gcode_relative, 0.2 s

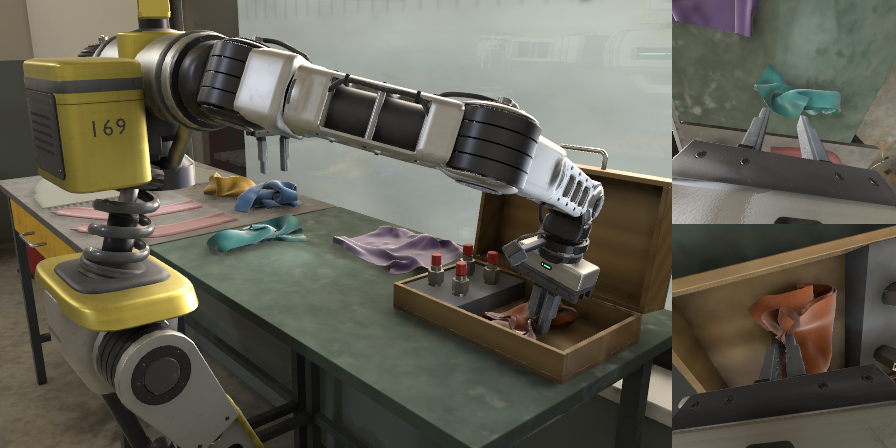R 449 -383 786, 1 20 -98, 2 98 20, 7. L 419 295 931, 0 0 -100, -100 7 0, 40. Base. Camera -343 -896 1207, 59 76 -28, 78 -62 -1

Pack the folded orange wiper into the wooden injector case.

T1 G91 G1 X0.2 Y2.3 Z12.4 A0.1 B0.2 C0.4 S6.5
